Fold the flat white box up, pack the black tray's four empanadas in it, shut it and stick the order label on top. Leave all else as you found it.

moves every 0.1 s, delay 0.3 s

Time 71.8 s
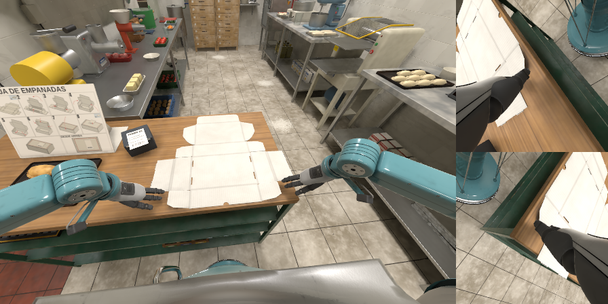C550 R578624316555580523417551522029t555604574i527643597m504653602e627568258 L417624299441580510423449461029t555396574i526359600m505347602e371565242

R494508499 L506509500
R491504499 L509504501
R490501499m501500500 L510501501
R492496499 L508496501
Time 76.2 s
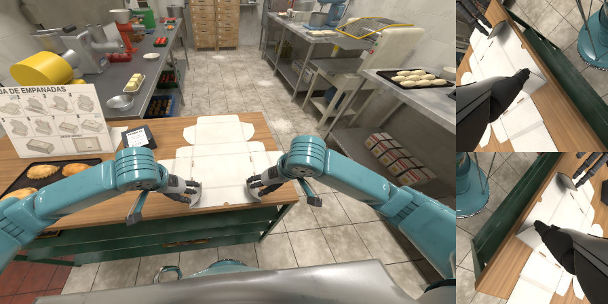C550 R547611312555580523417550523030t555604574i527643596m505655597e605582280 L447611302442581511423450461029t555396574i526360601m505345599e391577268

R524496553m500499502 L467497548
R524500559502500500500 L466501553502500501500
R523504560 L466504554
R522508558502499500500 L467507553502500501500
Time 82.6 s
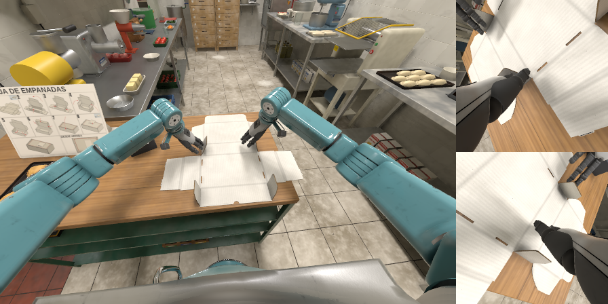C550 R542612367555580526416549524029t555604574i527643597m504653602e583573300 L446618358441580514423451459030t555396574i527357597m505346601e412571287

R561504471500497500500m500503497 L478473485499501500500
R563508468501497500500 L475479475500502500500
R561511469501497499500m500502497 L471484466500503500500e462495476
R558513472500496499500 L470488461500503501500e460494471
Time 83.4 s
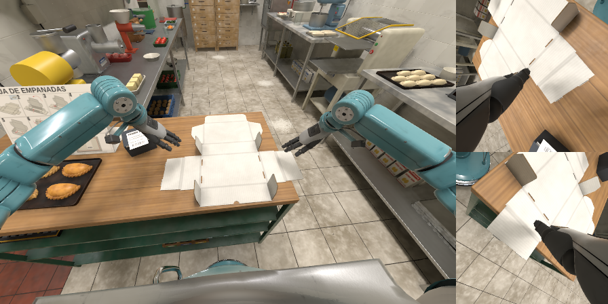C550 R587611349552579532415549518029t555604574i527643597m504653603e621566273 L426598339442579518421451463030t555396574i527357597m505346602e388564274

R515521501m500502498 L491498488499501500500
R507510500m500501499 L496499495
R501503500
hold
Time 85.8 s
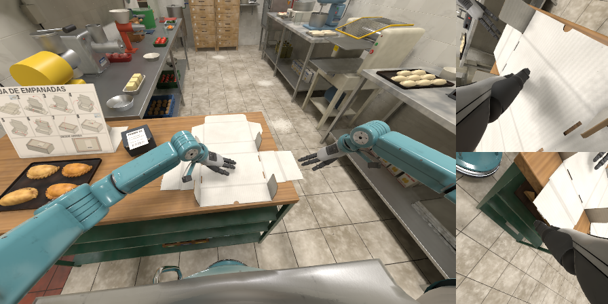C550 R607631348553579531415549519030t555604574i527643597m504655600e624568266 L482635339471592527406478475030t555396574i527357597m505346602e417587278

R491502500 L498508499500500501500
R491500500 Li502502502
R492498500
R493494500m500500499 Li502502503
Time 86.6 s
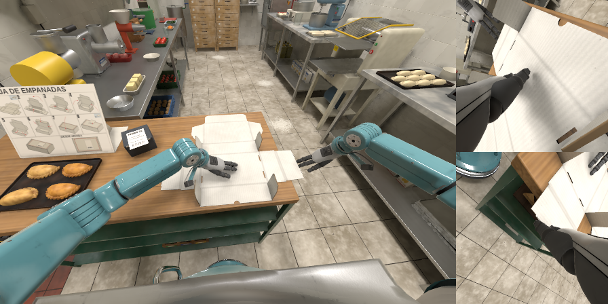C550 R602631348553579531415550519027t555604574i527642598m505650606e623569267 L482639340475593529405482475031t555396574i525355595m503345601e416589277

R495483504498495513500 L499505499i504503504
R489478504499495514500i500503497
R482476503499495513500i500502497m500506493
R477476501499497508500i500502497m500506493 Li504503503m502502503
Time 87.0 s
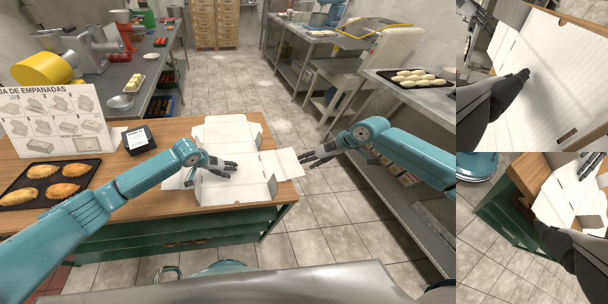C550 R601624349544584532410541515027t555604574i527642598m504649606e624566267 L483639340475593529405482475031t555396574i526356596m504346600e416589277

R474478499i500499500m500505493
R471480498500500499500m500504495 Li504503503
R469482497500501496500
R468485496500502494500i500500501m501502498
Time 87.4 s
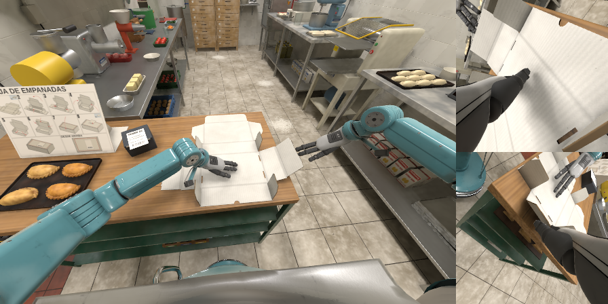C550 R592615349533589532405531511030t555604574i527644595m504653602e624564268 L483639340476593529405483475030t555396574i526357597m504347602e417589277

R470486496501502493500 Li505502501
R480489497501502494500m501501499 Li505501500m501501501
R494491499500502495500m501503497 Li505501500
R514491500500502496500 Li505501500m501500501
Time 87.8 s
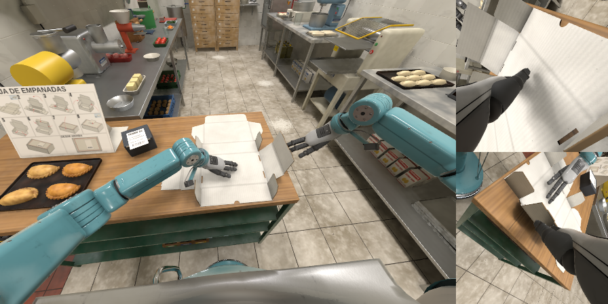C550 R580608347540586532408538513030t555604574i527644596m504655600e621566273 L483639340476593529405483475029t555396574i526357598m505347602e417589277

R529487502500501496500 Li505501499
R532484502500501496500m500501500 Li505501498
R525485502500501496500 L498505499i505500497m501503503
R513490501 L496495499i505500497m501504504
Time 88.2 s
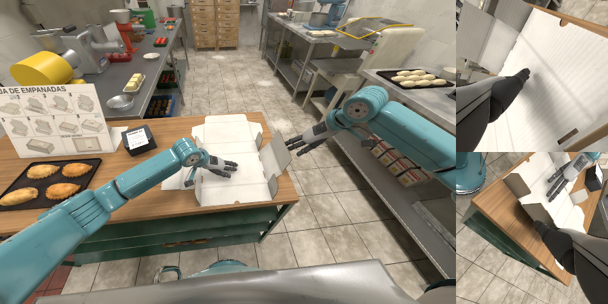C550 R584603347547583532412544516031t555604574i527644597m505657598e622563273 L483639340476593529405483475030t555396574i527357598m505346602e417589277

R503496501m500499501 L494483498i504499497m501504503
R498499500 L490469499i500500499m501501500
R496499499m499500500 L486461499499500503500i497499501m499497497
R495499499 L476457497499498506500i496499501
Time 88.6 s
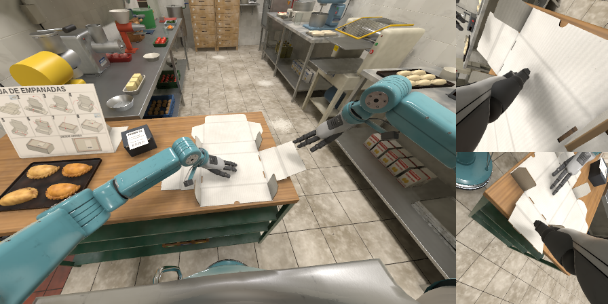C550 R591598347550581531413547517030t555604574i527644597m505655600e623560272 L481636339473592528405480475029t555396574i531356594m505349605e416588277

R495499500500501499500 L467455495499497509500i497500502
R495498500 L460454494499496511500i498502503
R494498499m500501499 L456457493499496511500
R493498499 L452468493499497509500
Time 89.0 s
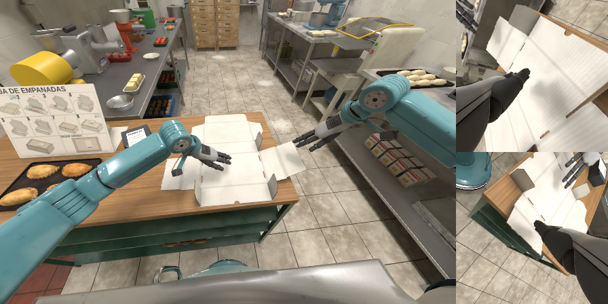C550 R589598347550581531414547517030t555604574i527644597m504655601e623561273 L472618338466590527408473473031t555396574i528355594m505346602e409580280

R492498499501500499500 L447482493499497508500
R492498499 L441496493499497507500
R493498499 L438506493499497506500
R493498499 L437510493499498505500
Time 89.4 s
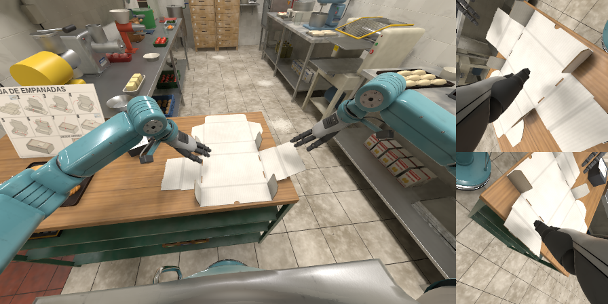C550 R586597346551580531414548518030t555604574i527644597m504655600e622561274 L451604334453585524413461469030t555396574i527357597m504346602e397572278

R494498499 L438511493499498505500e468488467
R494499500 L443513494500498504500e473488469
R495499500500500499500 L450518495500499504500
R496499500 L461524496
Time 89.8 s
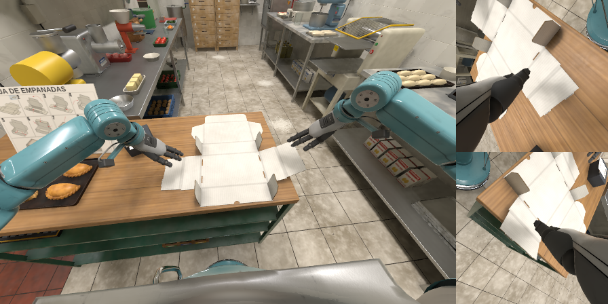C550 R583596346551580531414548518030t555604574i527644597m504655600e621562275 L424607331446581521418454467030t555396574i527357597m504346602e383568265

R497499500 L470528498
R497499499 L478528498
R497499499 L484523498
L491513499
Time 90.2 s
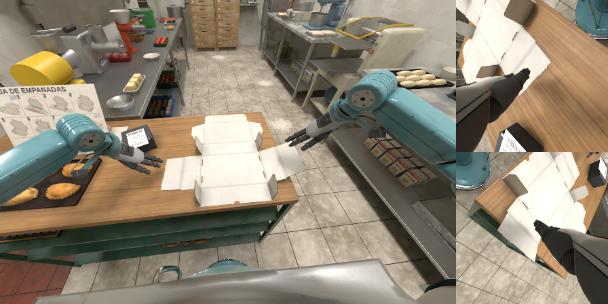C550 R581596346552579531415549518030t555604574i527644597m504655600e620562277 L407617329443579521420451466030t555396574i527357597m504346602e376566254

L497505500
hold
hold
R489504500499500501500 L501501500
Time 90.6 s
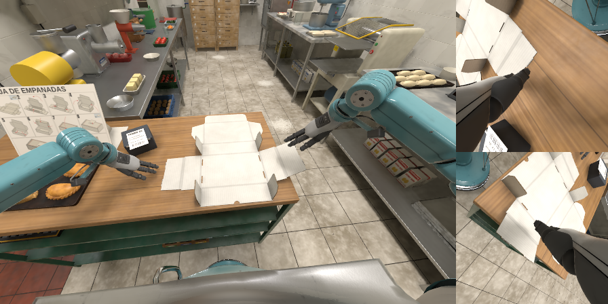C550 R581596346552579531415549518030t555604574i527644597m504655600e620562277 L402623329443579521420451466030t555396574i527357597m504346602e376567252

R477508499499499503500 L501503500
R461513499500498506500 L501505501
R449518498500497508500 L501505501
R442522498499497509500 L501505500
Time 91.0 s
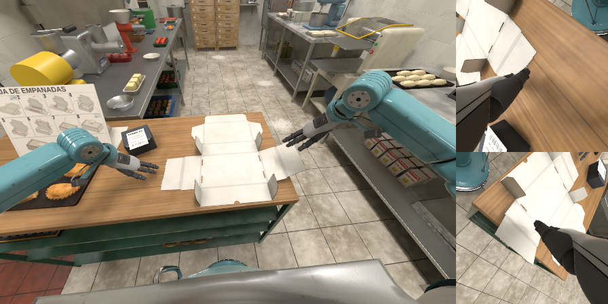C550 R576597346550581531414548517030t555604574i527644597m504655600e618564279 L402624329443579521420451466030t555396574i527357597m504346602e376567252

R441524498499496509500 L501505500
R449527498499497509500 L501505500
R459530498499497508500 L501505500
R467535499499497506500 L501505500
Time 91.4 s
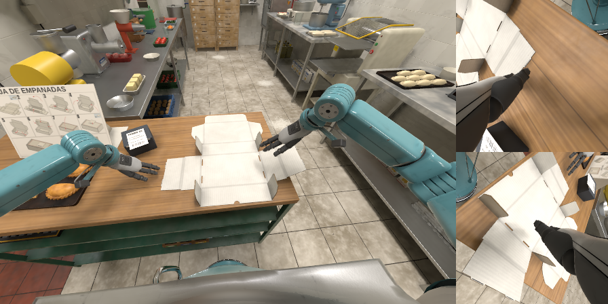C550 R552606345539586532408537513030t555604574i527644597m504655600e608573285 L403626329443579521420451466030t555396574i527357597m504346602e376568252

R470538499500498506500 L501505500
R472540499500498506500 L500505500
R474539499500498506500 L501505500
R480534499500498504500 L501505500
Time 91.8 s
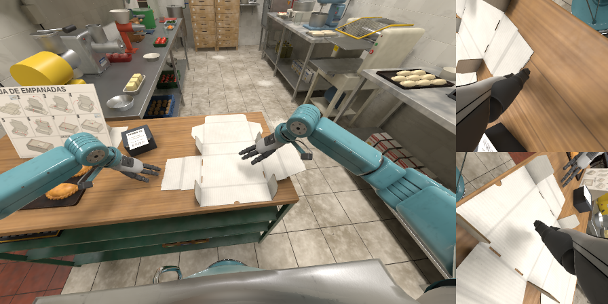C550 R536621344529590532404528509030t555604574i527644597m504655600e599582285 L403628329443579521420451466030t555396574i527357597m504346602e377569252

R488527499500499503500 L501504500
R495522500 L501504500
R498519500 L502503500
R500512500 L506502500
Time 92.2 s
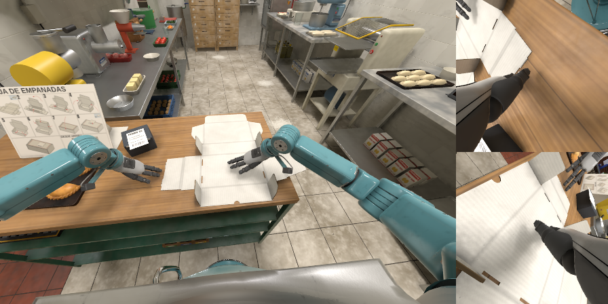C550 R528635344523592532403522507030t555604574i527644597m504655600e594588283 L403630329443579521420451466030t555396574i527357597m504346602e377570252

Rm501498502 L509502501
Ri503498502m502498502 L510501502
Ri503497503m502498501 L510499502m501500499
Ri504497503m502497503 L508496502m501499498
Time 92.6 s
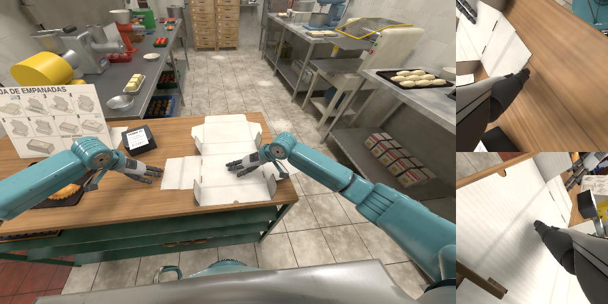C550 R527639344520592533402518507032t555604574i525646594m503656599e593590282 L406631329443580521419451466030t555396574i527357597m503347602e378571253

Rm502496504 L506491502499500499500m502498497
Ri504497504m502497503 L504486503500502494500i500498498m502494493
Rm502497503 L505482504501504490500m501493492
Ri504496504 L510478506501505486500i499496496m501492491
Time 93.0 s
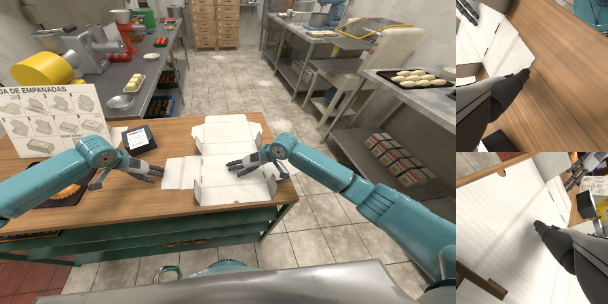C550 R527639344519593533402518507031t555604574i525645595m504655599e594590282 L408629329443580520420451466026t555396574i527359599m504352607e379571254

Ri504496504m502499502 L516475507501506485500m501491490
L523475506501504490500m501490489
Ri504496504m502499502 L527476504i500500499m501489488
Rm502497504 L530478503500500500500
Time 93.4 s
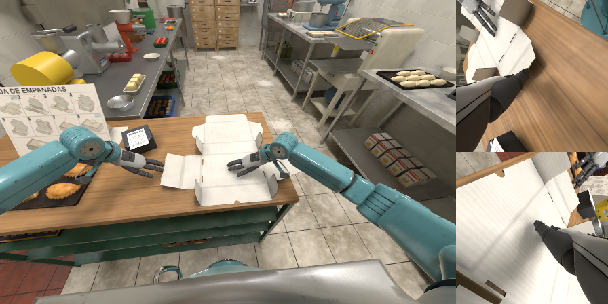C550 R527639344519593533402517507030t555604574i526644596m504653601e594590282 L411621332459588524411466471028t555396574i527356596m504352607e377568253

Ri504496505 L531480503500499503500i500501501m501496495
Ri504496505 L532483502499499505500
Ri504496505 L531486501499498507500
L522489500499498507500m501499498
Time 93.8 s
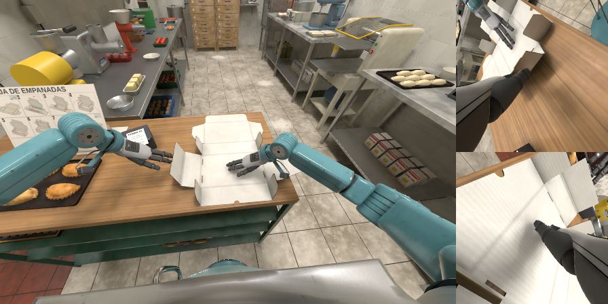C550 R527639344519593533402517507029t555604574i526644596m504653602e594590282 L423611333460588525410467471032t555396574i526356596m505343598e380568259

L509491499500498506500m501499499
Ri504496504 L489490498500498504500m501500500
L473488497499499503500m500501501
L468484497499499503500m499500500
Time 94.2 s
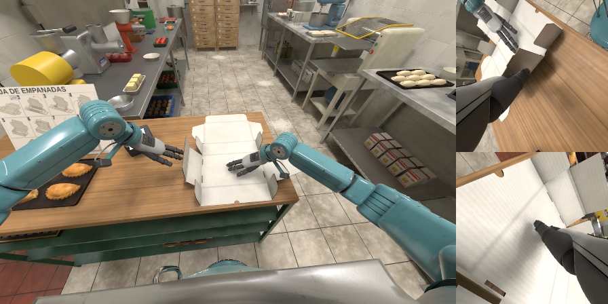C550 R527639344518593533402517507029t555604574i527644597m505653602e594590282 L431606333451584523415459468032t555396574i526356597m505343598e385568268

R502504498m501498502 L475484498500499504500m499501501
R504496499 L492490503500500501500m499502502
R506484499 L507496509500501498500
R510471500 L521498515500503495500m500502502
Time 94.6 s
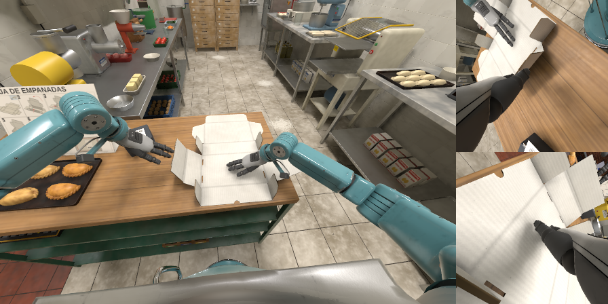C550 R527639344519593533402517507029t555604574i527643597m505653603e594590282 L420600331446582522417454467032t555396574i526356597m505344599e381564264

R514462501500500496500i499501499m499501499 L530499520501505493500
R524458501500501494500i497503497m499502498 L536499524501506491500
R532456501501503492500 L538499526501506490500e521503522
R537455500501504490500i498502498 L539499527501506489500
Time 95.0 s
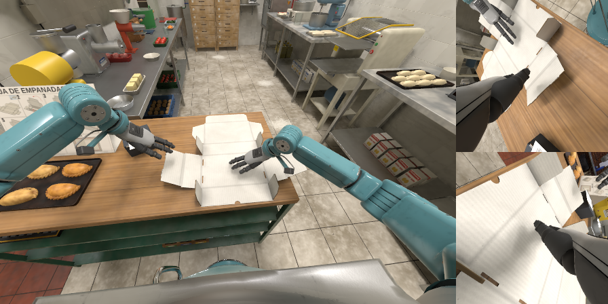C550 R531628344523592532403522507027t555604574i530640600m506651604e597585284 L428599337452585524413460471030t555396574i526356597m505347602e385565269

R537456498501503491500 L539499526501506489500
R526462488500499497500 L539499526502506490500
R513471476500495504500e525483486 L539499526502506490500
R498481464501491512500 L537498525502505490500
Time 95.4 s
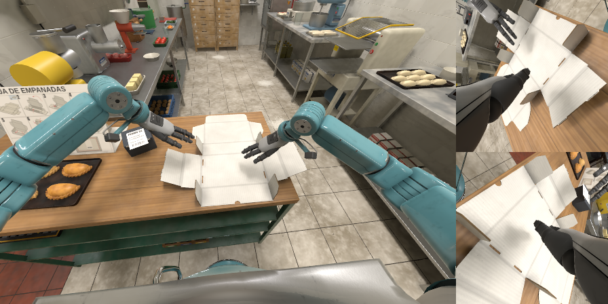C550 R546609344535588533406533511029t555604574i527643597m505653602e605575285 L445598348468591528406474478030t555396574i526356597m505347602e395566279

R488488457501489518500 L533498522501505491500
R486493462500490516500 L525500517501504493500
R489496474500492512500 L517500512501503495500
R493498487 L508500507
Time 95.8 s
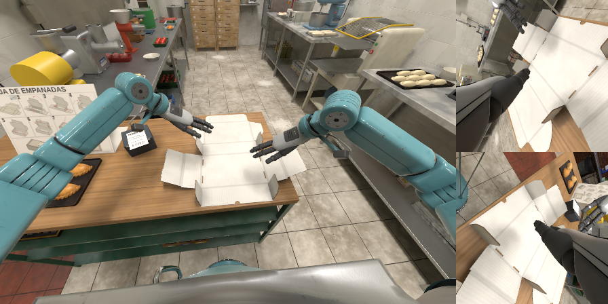C550 R546600330518591537402519501029t555604574i527643597m505653602e616571276 L461598359483593532402488485030t555396574i526356597m505347602e407567287

hold
hold
hold
hold
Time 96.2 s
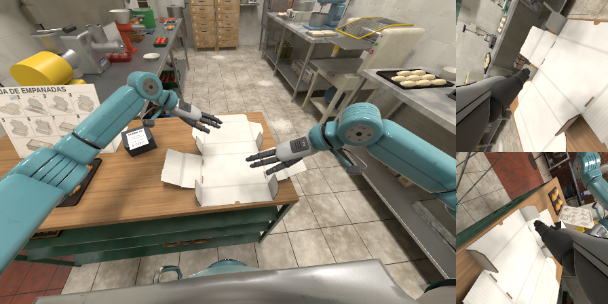C550 R543599323505592538401508494029t555604574i527643597m505653602e620570271 L466598363489594533401492488030t555396574i526356597m505347602e411567289

hold
Lt511507504i500505505m500502502
Lt523532521i498514514m500513512
Lt515562538i496529523m499523517
Lt481586546i495530521m499533518
Lt443588532i497521513m500529513
Lt445561514i498513506m500521507
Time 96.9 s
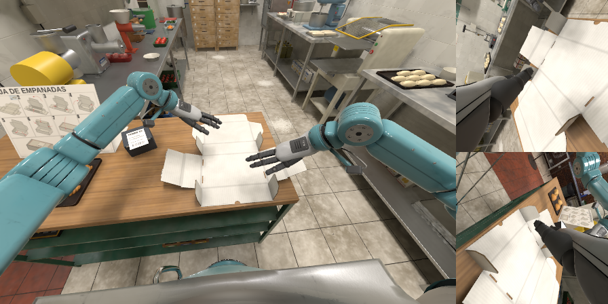C550 R543599323505592538401508494029t555604574i527643597m505653602e620570271 L466598362488594533401492488038t572412584i525365606m505354609e411567289

Lt467532501m500514503
Lt489513497
Lt494505498
Rt511492504i499495505m500498502
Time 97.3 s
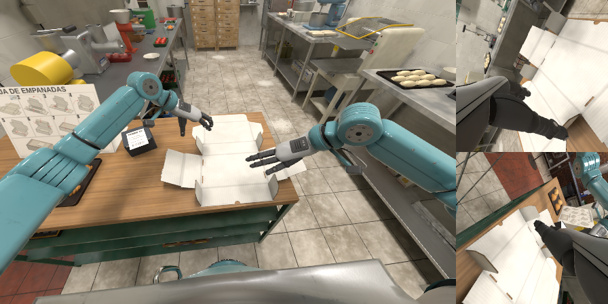C550 R543599323505592538401508494029t555604574i527643597m505653602e620570271 L466598362488594533401492488096t525504625i521392623m504388625e411567289

Rt523467521i497488513m499489510
Rt515437538i495473522m499475518
Rt481414546i495472520m499462519
Rt442412532m500466513
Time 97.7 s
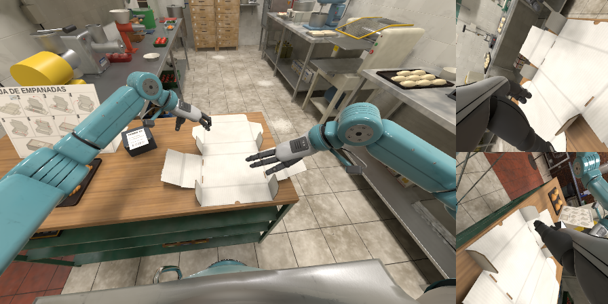C550 R543599323505592538401508494031t560600576i527641600m505652603e620570271 L466598362488594533401492488096t516512623i521394624m504393625e411567289

Rt448444515i499486507m500477506
Rt464469501
Rt487487497
Rt493499499i500497501m500497500 Lt499492502i500507502m500502500
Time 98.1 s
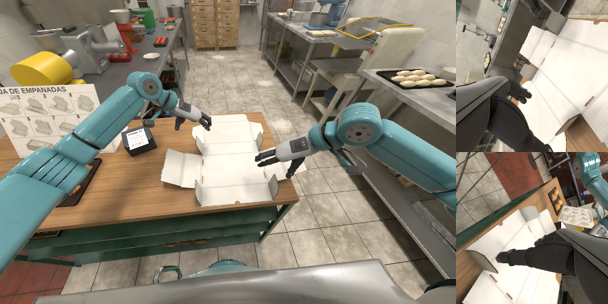C550 R543599323505592538401508494088t540509626i521611622m504613624e620570271 L466598362488594533401492488096t516512623i521394624m504393625e411567289

R500502499501500501500t496508500i500492501m500492500 L500503500t499487502i500513502m500508500
R500505499t497512500i500487501m500488500 L500505500t499483501i500516501m500512500
R501509498503500500500t499512500i500486501m500488500 L500508501m500512500
R501511498504500500500t500511500i500488500m500488500 L500510502t500490500i500509500m500512500
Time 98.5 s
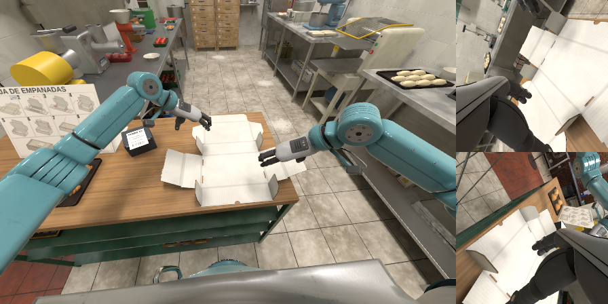C550 R543599323505592538401508494096t517492624i521605624m504606625e620570270 L466598362488594533401492488096t515509624i521397625m504395625e411567288

R501514497504500500500t500513500i500488500m500488500 L501514502t500489500i500511500m500512500
R501516497505500501500t500514500i500489500m500488500 L501516502t500486500i500512500m500512500
R501517497506500501500t500512500i500488500m500488500 L501517502t500488500i500510500m500512500
R501517497506500500500t500509500i500489500m500488500 L501516502t500491500m500512500
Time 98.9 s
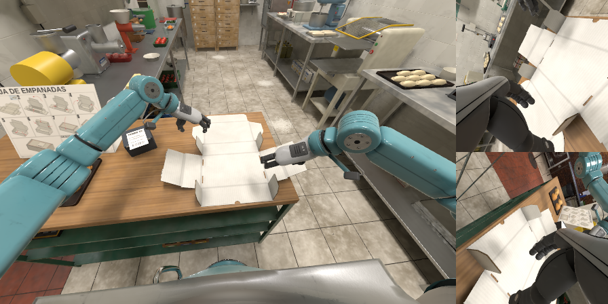C550 R543603323505591542400508494068t515506625i521588626m504591625e622571267 L466602363488594533401492488067t515493624i521413626m504410625e412569288

R500515497505500500500t500501500i500498500m500499500 L501514501t500498500i500505500m500505500
R500513497504500500500t501511498i499493499m500496499 L500512501t500498500i500505500m500505500
R501510498503500500500t500501500i500497500m500496500 L500509502m500501500
R501507498503500500500t500505499i500494499m500496499 L500507501t501492498i500506498m500504499
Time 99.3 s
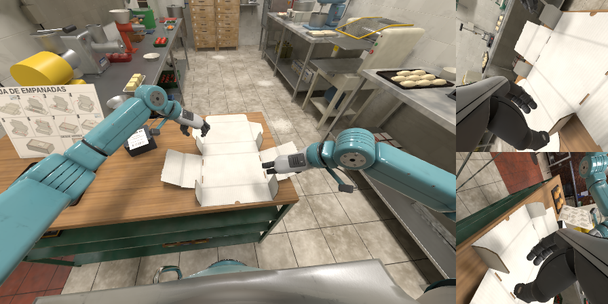C550 R543610322504587549400508495040t515520625i521574626m504576625e624572262 L466609364488594533401492488040t515479625i521424626m504424625e413572287

Rt501513497i500489498m500493499 L500504500t500499500i500501500m500501500
Rt500499500i500499500m500499500 Lm500502500
Ri500503501m500499501
Rt499491502i500507501
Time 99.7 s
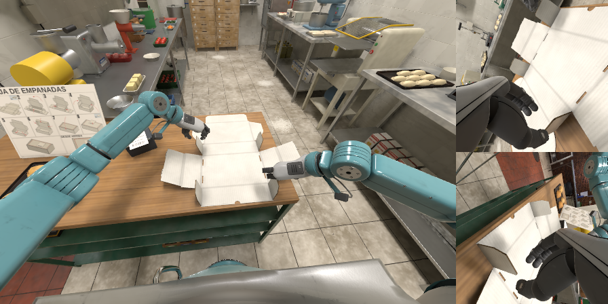C550 R543613321504584553400508495032t515524624i521570625m504573625e624572259 L466612364488594533401492488032t515476624i521431625m504428625e414573287

R500501500t499499501i500499500m500498500 L500501501t500498500i500503500m500502500
R500507500502500501500t500504500i500495500m500495500 L500506502t500495500i500506500m500505500
R500513501505500501500i500496500m500495500 L500512504
R500517500506500501500t500505500i500496500m500495500 L500516505t500495500i500506500m500505500
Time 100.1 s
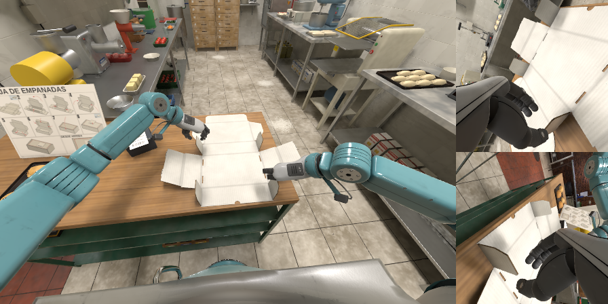C550 R543613321504584553400508495032t515523624i521570625m504571625e624572259 L466612364488594533401492488034t515478625i521429626m504429625e414573287

R499518500506500501500i500496500m500495500 L500517505t500495500i500506500m500505500
R500518500506500500500t500503500i500496500m500495500 L499517505t500495500i500506500m500505500
R500516500506500500500t500504500i500496500m500495500 L499516504t500495500i500506500m500505500
R500510500504500500500t500504500i500496500m500495500 L500510503t500495500i500506500m500505500
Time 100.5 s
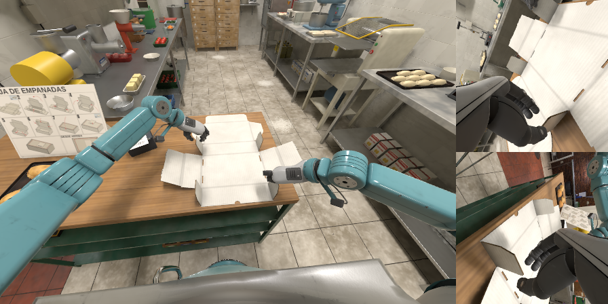C550 R543619321503581559400507496022t515528624i521565625m504565625e624574256 L466618366488594533401492488022t515472625i521436626m504434625e416574287

Rt500504500i500496500m500495500 Lt500495500i500507500m500505500
Rt500504500i500495500m500495500 L500500500t500495500i500507500m500505500
Rt500504500i500495500m500494500 Lt500495500m500505500
R500500500t500504500i500495500m500494500 Lm500505500
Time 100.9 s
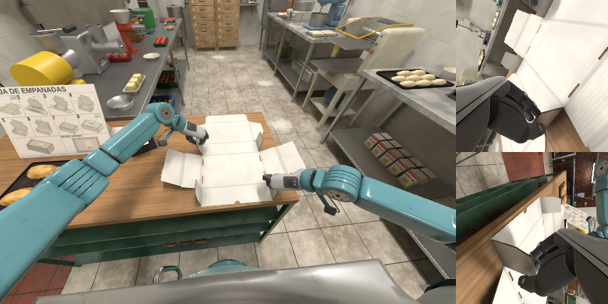C550 R543624321503577564400507496012t515533624i521560625m504559626e624576253 L466623368488594533401492488010t515466625i521443626m504440625e418575287

Rt500504500i500495500m500495500 Lt500500499m500505500
Rt500504500i500495500 Lt501489496i500511496m500502498
R500500501t500509497i500494498m500497498 Lt502477491i499518493m500505497
R498502503497500500500t502520491i499488494m501494496 Lt504467485i497524489m501507495
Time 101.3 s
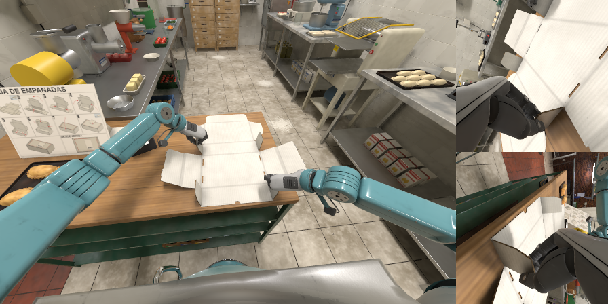C550 R543624321503577564400507496002t516537624i521555626m504553626e624576253 L466623367488594533401492488002t515464625i521447626m504446625e418575287

R495503506493500500500t503530485i498482490m501490494
R495502510487500499500 L499502501
R497502513483500498500m500490495 L499504501m500506497
R498503515480500498500
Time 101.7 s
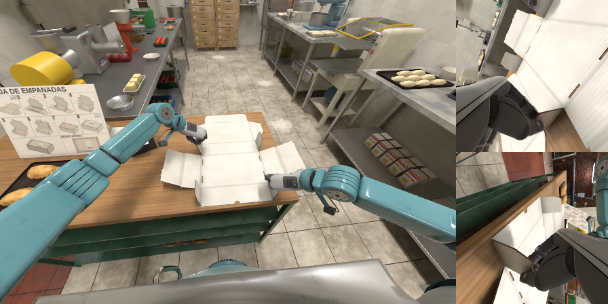C550 R542624322503578562400506496000t516538624i521552625m504551625e623577256 L466623367489594533401492488000t515462624i519449626m505449623e418575287

R499504517479500498500t504529486
R499507521478500497500
R498510525480500497500
R497514524486500498500
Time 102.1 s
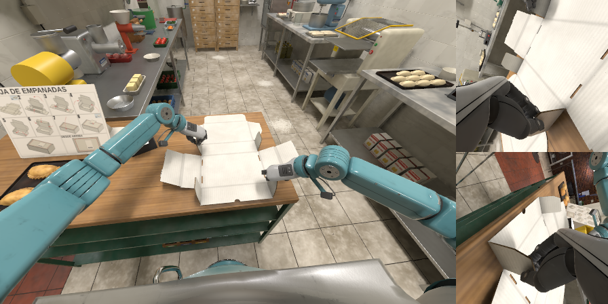C550 R541624327504591542400507494000t515539624i522551624m503550624e617579268 L466623368489594533401493488000t516462624i522450626m505450623e418575288

R498517521492500499500 L500505500
R499521518 L502506499503500501500
R500523517 L505507498508500501500
R500524514 L505508496511500502500
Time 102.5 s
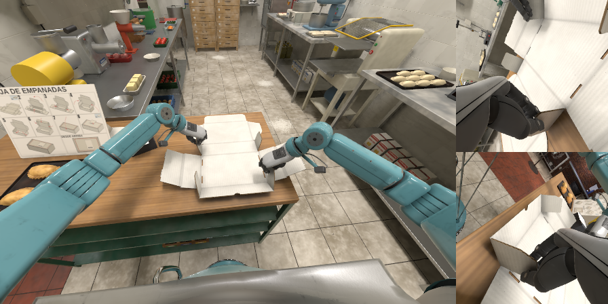C550 R540626335506598520401508492000t515539624i522550624m503551625e607581279 L466623368489594533401493488000t516462624i522450626m505450623e418576288

R500524511 L505508493511500502500
R501517507 L502508490512501502500
R501509503 L500509486514501502500
L498509482513500502500
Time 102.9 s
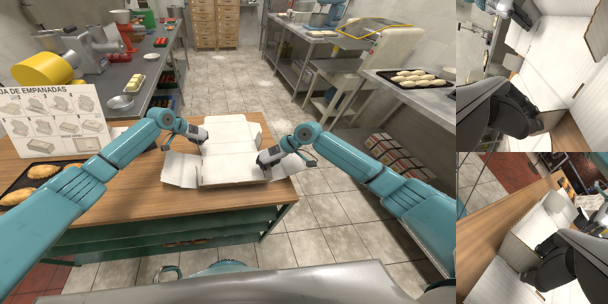C550 R539633341506598517401508492000t516538624i522550624m503550625e602583282 L468623368487588545401493486000t515462624i522450626m505450624e414580283

L498510480511500502500
L499511480509501501500
Ri498486493m502489494 L499511481507501501500
L498511481505500501500
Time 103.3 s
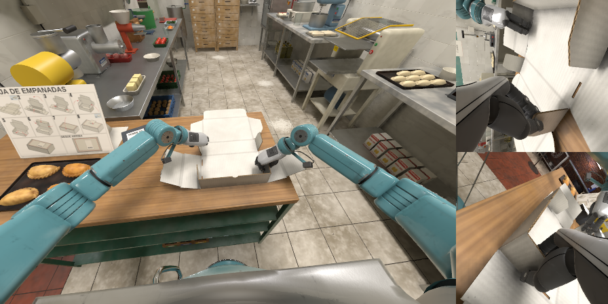C550 R539635342507598518401508492000t516538624i522550624m503551625e601584282 L468622363486577562401494485000t514462624i522450626m505450624e407586274

L499511482503500501500t506469485
Ri502487494 L499511486
R500503501
L499512495498500501500
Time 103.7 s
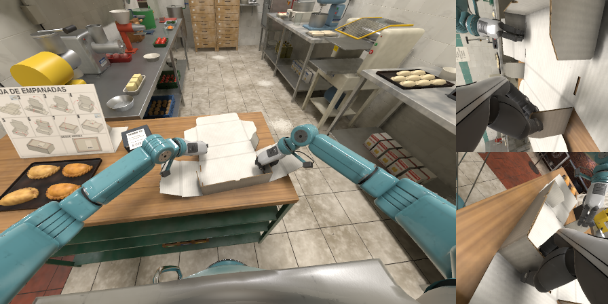C550 R539635342507598518401508492000t514538624i517550623m501551625e601584282 L468623357486569571401495484000t513462624i522450626m505449624e403590267

hold
hold
L496511491495495501500
L494509487493489500500
